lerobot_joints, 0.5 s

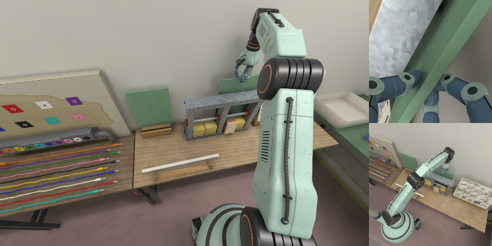R joints 22 44 40 3 89 -22, 605 -234 375, 4 1 -100, 100 0 4, 5, tips 0 -18 146, 5 4 146, -5 4 146. Torso joints 311. Base. Head -12 50. Camera 45 193 759, 63 -13 -77, -21 -98 0
{"j1.pos": 22.1, "j2.pos": 43.6, "j3.pos": 40.1, "j4.pos": 3.2, "j5.pos": 89.4, "j6.pos": -22.1, "grip.pos": 3, "thumb_x.pos": 0.0, "thumb_y.pos": -18.3, "thumb_z.pos": 146.0, "index_x.pos": 4.8, "index_y.pos": 3.9, "index_z.pos": 145.9, "middle_x.pos": -4.9, "middle_y.pos": 3.9, "middle_z.pos": 145.6, "t1.pos": 310.6, "forward.pos": 0.0, "left.pos": 0.0, "turn_left.pos": 0.0, "pan.pos": -11.9, "tilt.pos": 50.1}

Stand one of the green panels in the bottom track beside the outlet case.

{"j1.pos": 23.6, "j2.pos": 46.1, "j3.pos": 35.3, "j4.pos": 3.2, "j5.pos": 91.8, "j6.pos": -23.4, "grip.pos": 25, "thumb_x.pos": 0.0, "thumb_y.pos": 12.4, "thumb_z.pos": 127.0, "index_x.pos": -28.8, "index_y.pos": -16.6, "index_z.pos": 111.2, "middle_x.pos": 27.4, "middle_y.pos": -16.0, "middle_z.pos": 112.2, "t1.pos": 310.8, "forward.pos": -0.1, "left.pos": 0.0, "turn_left.pos": 0.0, "pan.pos": -11.9, "tilt.pos": 50.1}
